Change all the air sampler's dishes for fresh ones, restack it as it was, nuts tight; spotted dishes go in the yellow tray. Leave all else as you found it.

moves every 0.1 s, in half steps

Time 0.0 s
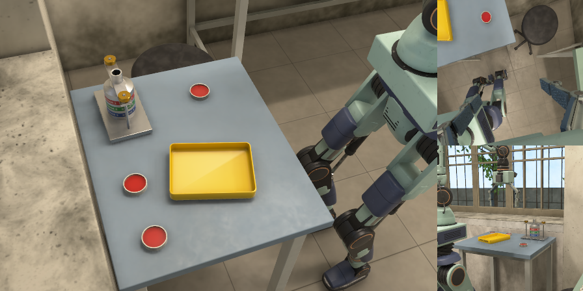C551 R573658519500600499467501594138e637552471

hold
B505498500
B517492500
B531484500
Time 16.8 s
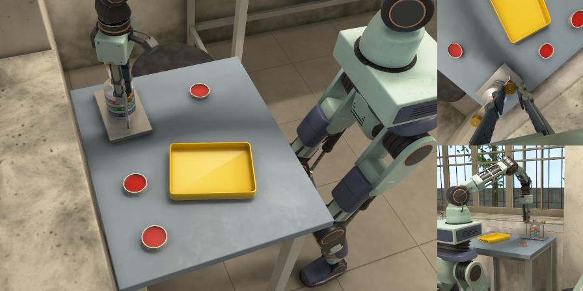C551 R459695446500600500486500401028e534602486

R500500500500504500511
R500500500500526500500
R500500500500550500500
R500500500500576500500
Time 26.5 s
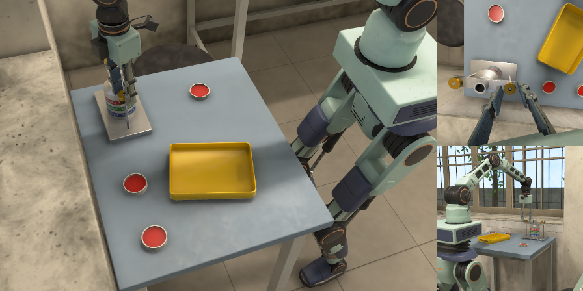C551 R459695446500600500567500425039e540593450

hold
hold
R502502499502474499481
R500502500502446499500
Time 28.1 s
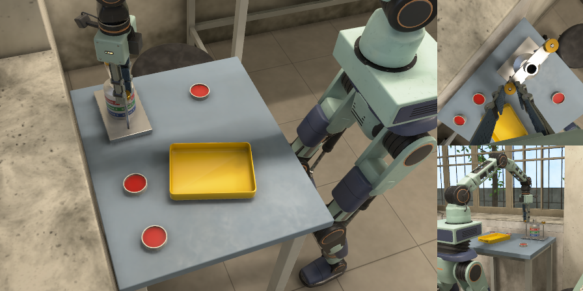C551 R459695446500600500507500600028e538593467

R500498500500394500500
R500498500501394502500
R500498500501396502500
R500498500503396500500
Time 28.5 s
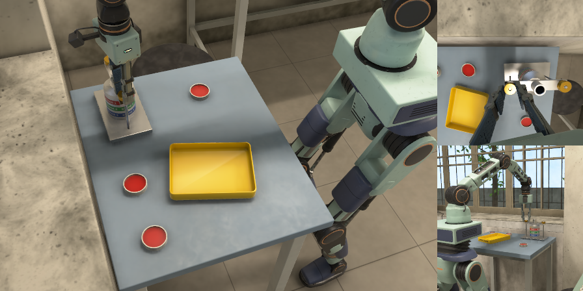C551 R459695446500600499433500575028e537594472

R500498500503394500500
R500498500500394500500e494512527
R500498500500394500500
R500498500500396500500
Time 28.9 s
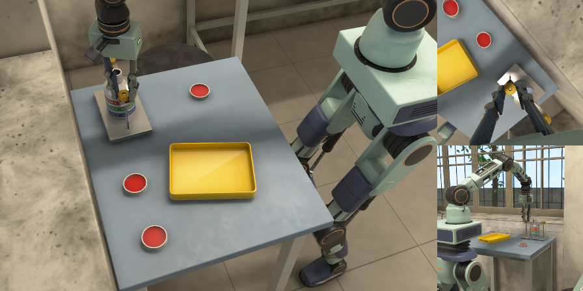C551 R459695446500600500400500503028e536596477

R500498500500394500500
R500500500500394500500
R500500500500396500500
R500500500500394500500e497514527
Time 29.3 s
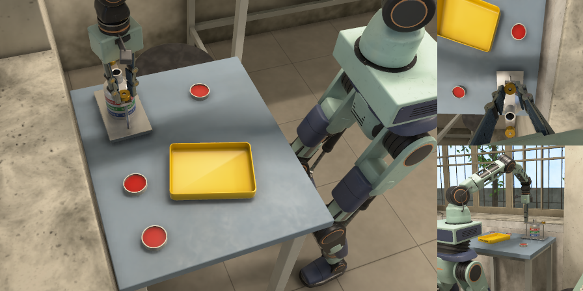C551 R459695446500600500428500431028e535599481

R500500500500394500500
R500500500500402500500
R500500500500438500500
hold
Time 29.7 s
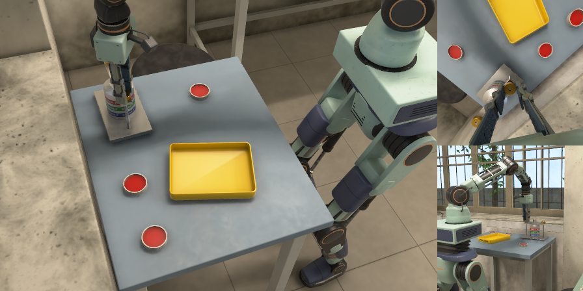C551 R459695446500600500486500401028e534602485

hold
R500500500500500500500
hold
R500500500500504500511
R500500500500524500500
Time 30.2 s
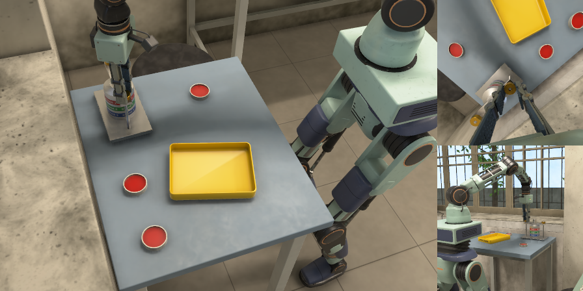C551 R459695446500600500486500401030e534602485

R500500500500550500500
R500498500500578500500
R502500499500596500500
R500500500500604500500e505488485
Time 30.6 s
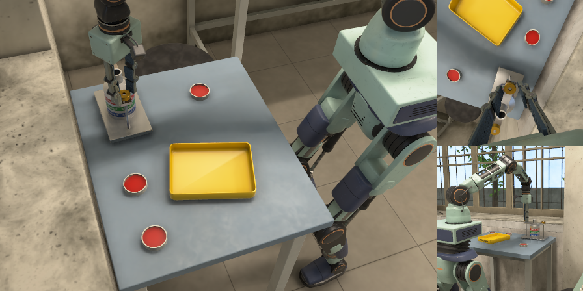C551 R459695446500600500437500422039e534599482

R500500500500606500500
R500500500500606500500
R500500500500608500500
R500498500500606500500
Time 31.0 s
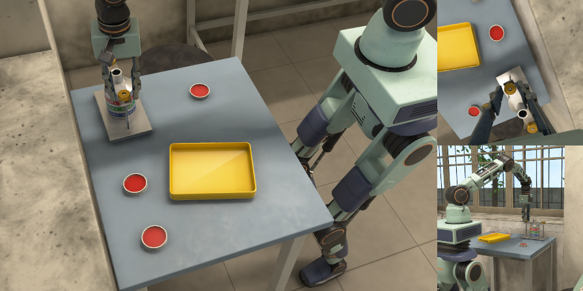C551 R459695446500600500400500492039e535596478

R500500500500604500500
R500500500500604500500
R500500500498604501500
R500498500498606501500e504492483
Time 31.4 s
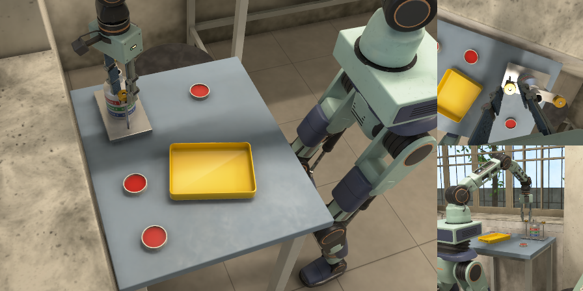C551 R459695446500600500424500565039e537594472

R500500500500606500500
R500500500500604500500
R500500500500606500500
R500500500500606500500
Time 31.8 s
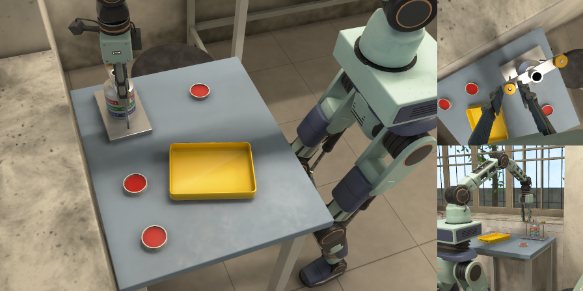C551 R459695446500600500495500600039e538593468

R500500500498606501500
R500500500498604501500
R501500502500604500500
R500500500500606500500
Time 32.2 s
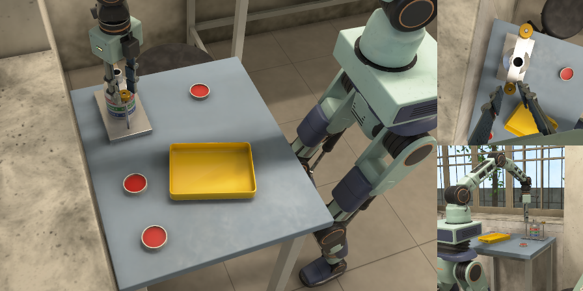C551 R459695446500600500568500573039e539592462

R500500500500604500500
R500500500498606501500e503500482
R500500500498606501500
R500500500500604500500
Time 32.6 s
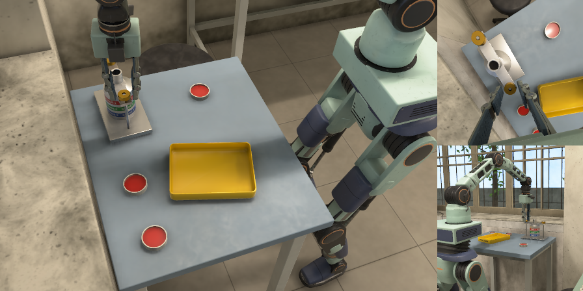C551 R459695446500600500600500502039e540592457

R500500500500606500500
R500500500500604500500
R500500500500598500500
R500500500500562500500
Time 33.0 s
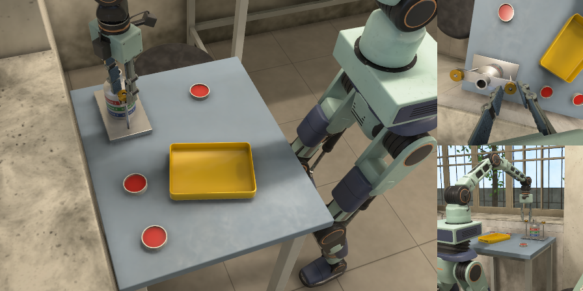C551 R459695446500600500573500431039e540593451

hold
hold
R500500500
R500500500500496500481
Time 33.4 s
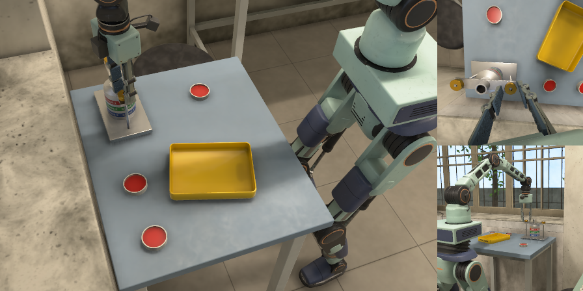C551 R459695446500600500566500425039e540593451

R500500500500474500500
R500500500500448500500
R500500500500424500500
R498500501500404500500
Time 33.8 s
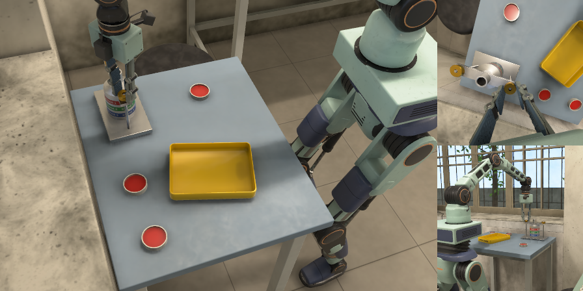C551 R459695446500600500588500452029e540592453

R500500500500396500500
R500498500500394500500
R500498500500394500500e494498532
R500498500500394500500
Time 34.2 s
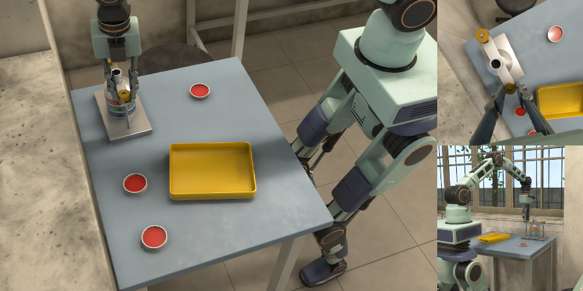C551 R459695446500600500596500529028e539592459

R500498500500394500500
R500498500500396500500
R500498500500394500500
R500498500502394499500
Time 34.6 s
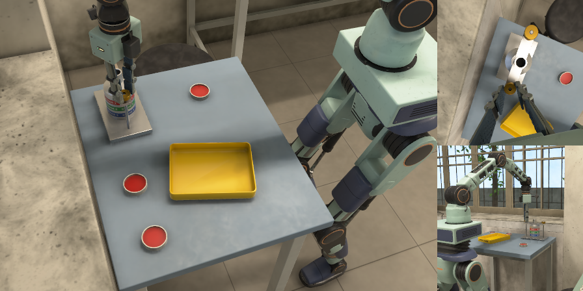C551 R459695446500600500545500590028e538592464

R500498500502396499500
R500498500500396500500
R501498502500394500500
R501498502500394500500e494506529
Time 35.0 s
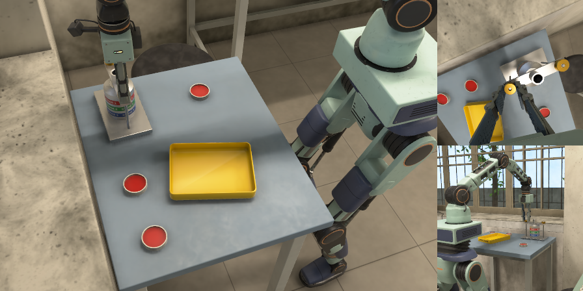C551 R459695446500600500467500594028e537593469

R500496500501394502500
R500496500501394502500
R500496500503396500500
R501496502503394500500
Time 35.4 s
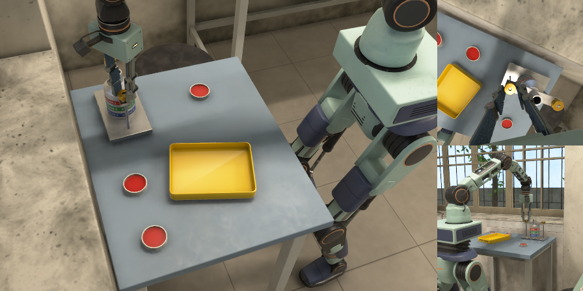C551 R459695446500600500409500542028e536595475

R501496502500394500500
R501496502500394500500e495512528
R501496502500396500500
R500496500500396500500
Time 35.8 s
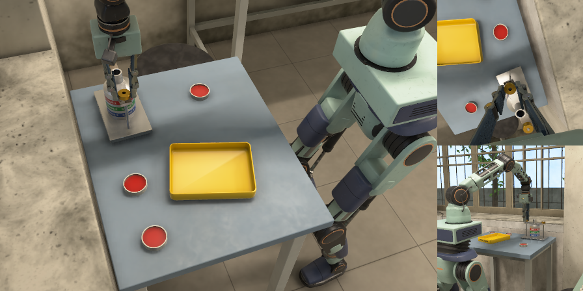C551 R459694446500600500407500464028e535597480

R500500500500396500500
R500500500500396500500
R501500502500394500500
R500500500500400500500
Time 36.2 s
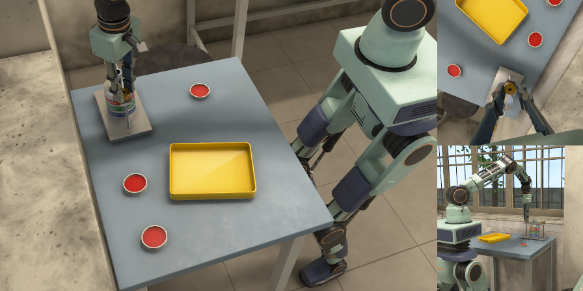C551 R459694446500600500461500408028e534600484

R500500500500440500500
R500500500500478500500
hold
hold
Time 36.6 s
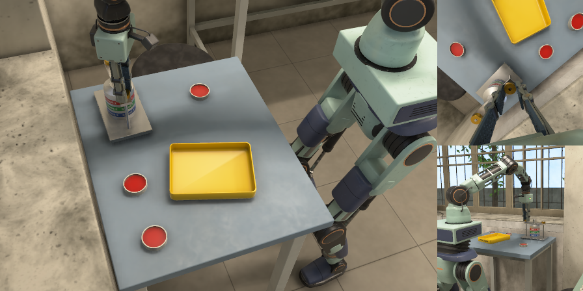C551 R459694446500600500488500401028e534601485

R502490499
R502476499500502500500
R502458499500512500500e507488499
R500448494500528500500e509484495
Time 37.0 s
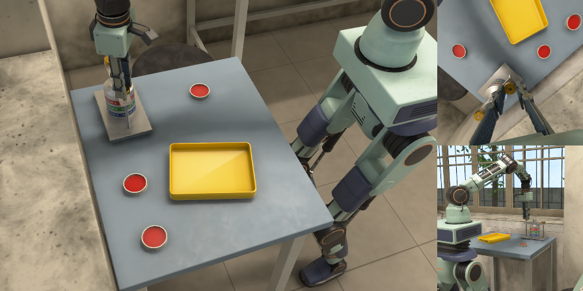C551 R459689445500600500484500401028e535599485

R500456482500556500500
R500476463500580500500
R500508452500594500500
R500532452500600500500
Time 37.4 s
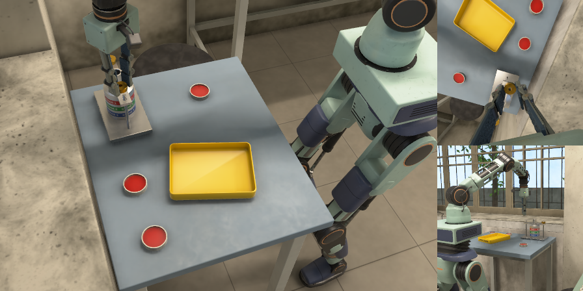C551 R459684439500600500435500424028e536596478

R501548456500600500500
R501548459498600501500
R501550462498600501500
R500552463498600501500
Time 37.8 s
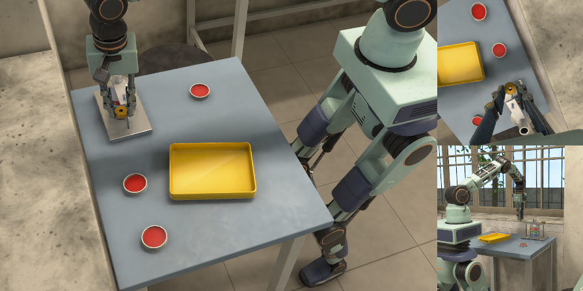C551 R459695429500600500400500491028e534599468

R499554466500600500500
R501554470500602500500e491526468
R502558475498600501500e492524473
R500562482498600501500
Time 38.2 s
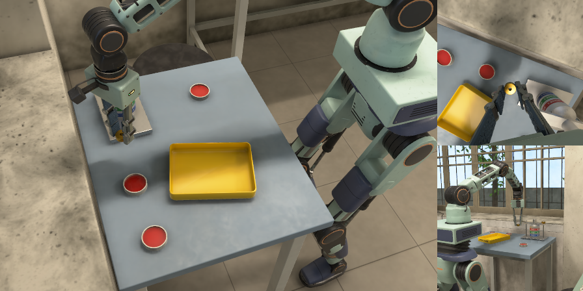C551 R459707423500600500422500562028e532605460

R501562486498590501500
R499560493498576501500
R502554499500548500500
R500546500500522500500
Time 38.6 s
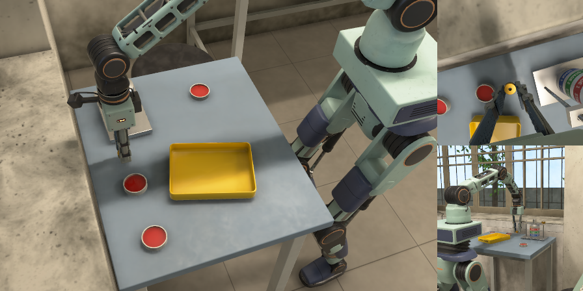C551 R459720421500600500466500594028e530611455

R500530500
R500516500
hold
hold
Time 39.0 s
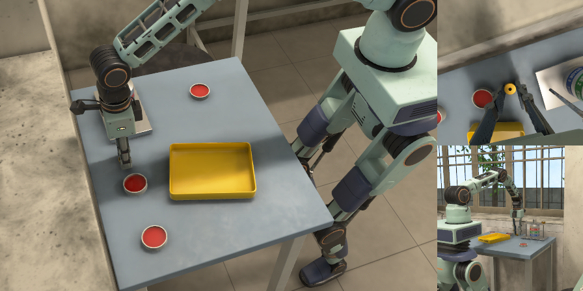C551 R459725421500600500469500595028e529614454

hold
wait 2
R500502500
R500506500
R500510500
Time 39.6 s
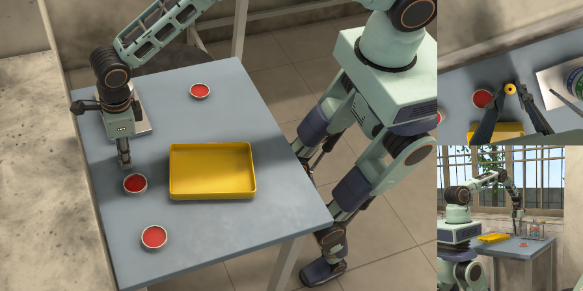C551 R459726421500600500468500595028e529614454

R500510500
R500500500
hold
hold
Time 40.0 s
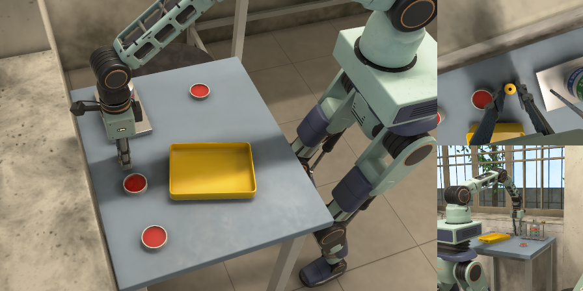C551 R459726421500600500468500595028e529614454

hold
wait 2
R500500500500500500516
hold
hold
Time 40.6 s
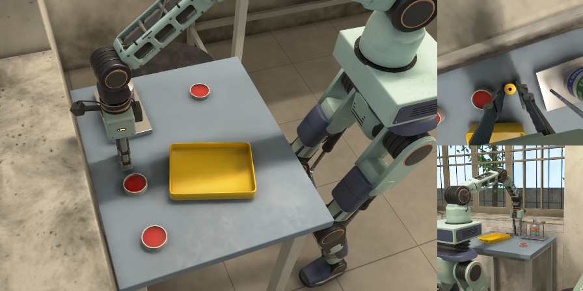C551 R459726421500600500468500595036e529614454

hold
R500496500
R500486500
R500470500500504500500
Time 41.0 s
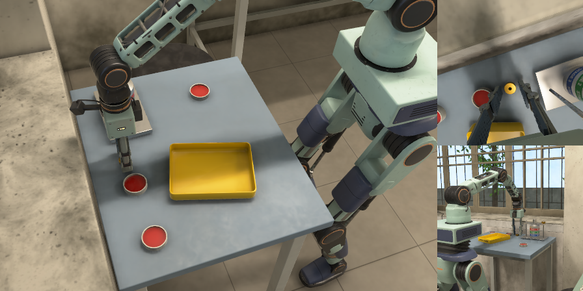C551 R459725421500600500468500595045e529613454

R500446500500514500500
R503428500500528500500
R502410499500556500500
R500404506500580500503
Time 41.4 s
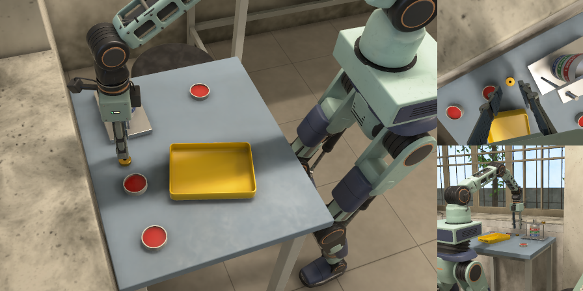C551 R460710421500600500492500600045e533604454

R495402518499592498500
R492410536499596498500
R485426559500598500500
R481442575500598500500
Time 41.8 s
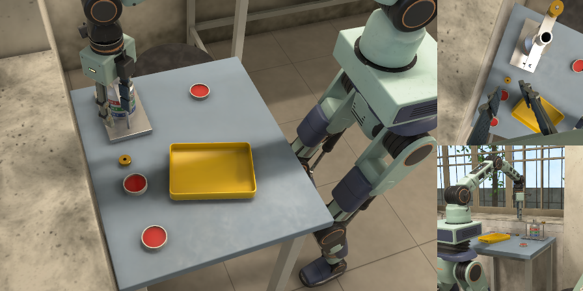C551 R458690429500600500560500580048e538595454

R479454585499598498500
R478460591499598498500
R478464594500598500500
R477466592500596500500
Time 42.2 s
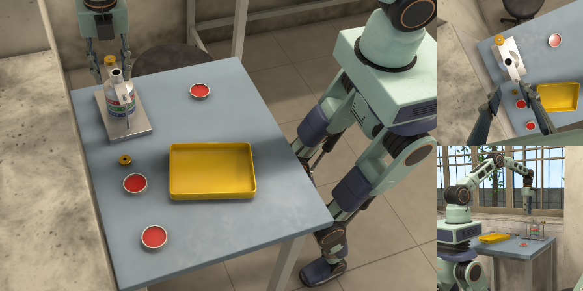C551 R453680448500600499599500517048e538593460

R478466591500596500500
R478470594500598500500
R478484594500600500500
R479508588502598499500
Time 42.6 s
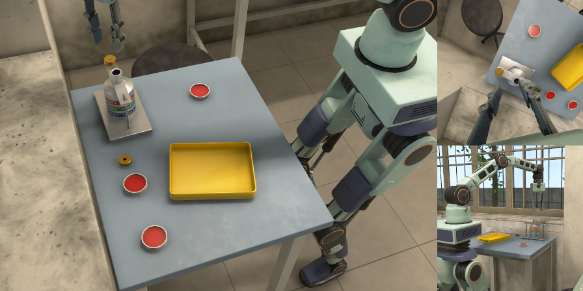C551 R448674469500600499584500445048e536596466

R485548559500586500500e480532523
R491576529501570502500e487524509
R498572510501544502500
R498550501501520502500
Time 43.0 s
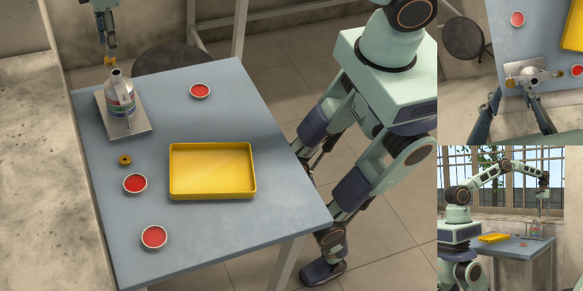C551 R446687477500600500545500411048e532602469

R502528499
R500512497500502500500
R500504500
hold
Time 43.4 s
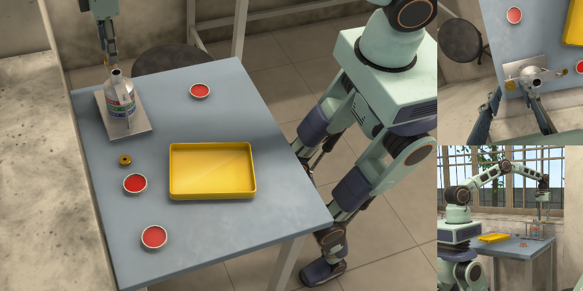C551 R446691477500600500542500409048e532604468

R500500500
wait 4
R499502498
R499504498
R499506498
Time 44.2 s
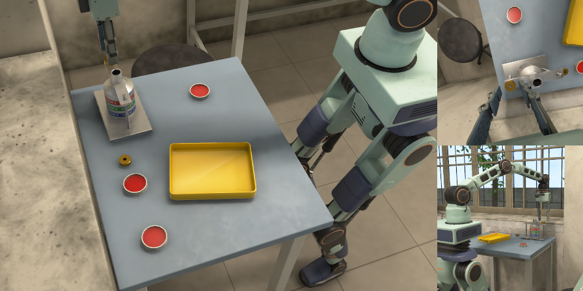C551 R446692477500600500542500409048e531604468

R499506498
R499508498
R499510498
R502512499
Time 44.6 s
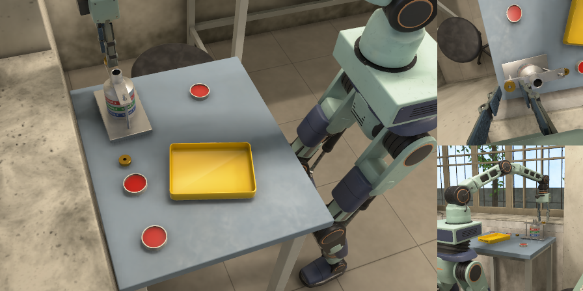C551 R446693477500600500542500409048e531605468

R502512499
R500512500
R500510500
hold
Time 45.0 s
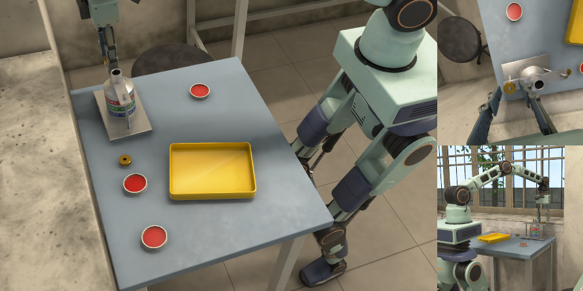C551 R446696477500600500542500409048e531605468

hold
R500500500500500500473
hold
hold
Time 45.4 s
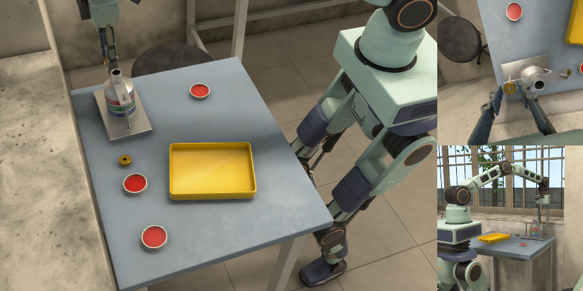C551 R446696477500600500542500409035e531605468

hold
hold
hold
hold
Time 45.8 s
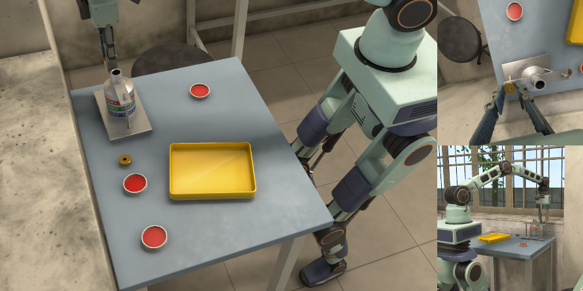C551 R446696477500600500542500409029e531606468

hold
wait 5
R502500499500474500500
R502500499500446500500
R500500500500422500500
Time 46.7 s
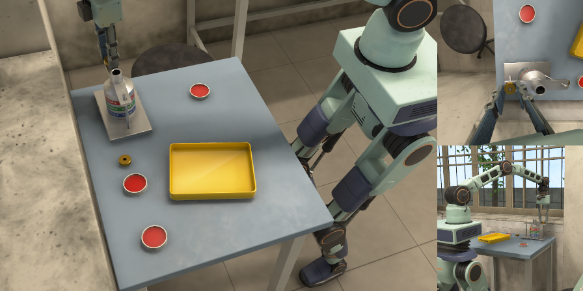C551 R446696477500600500565500424029e531605469

R500500500502404499500
R500500500502396499500
R500500500500394500500
R500500500500394500500
